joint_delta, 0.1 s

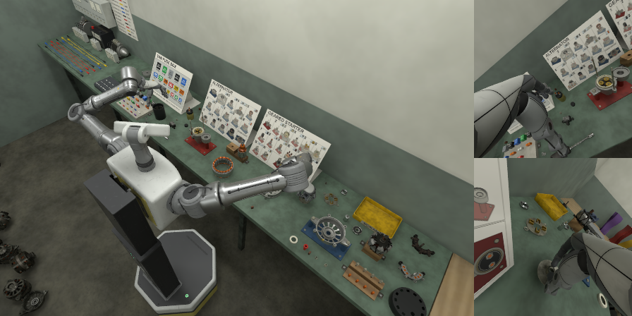R joints 97 64 -125 82 -101 73 -60, 614 -484 32, -9 -7 -99, 15 -99 5, 5, tips 17 36 123, 18 66 124, 7 48 68, -11 46 60. L joints -9 85 44 138 87 -89 42, 432 457 305, 0 0 -100, -100 0 0, 104, tips 9 10 133, 25 -112 135, 6 -113 135, -11 -113 131. Torso joints 700. Base. Camera -225 -703 1254, 50 42 -76, 66 -76 2

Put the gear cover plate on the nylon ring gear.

R545523505523516544484495t501513496i502487494m500500500r500500501 L500499501500500500500500
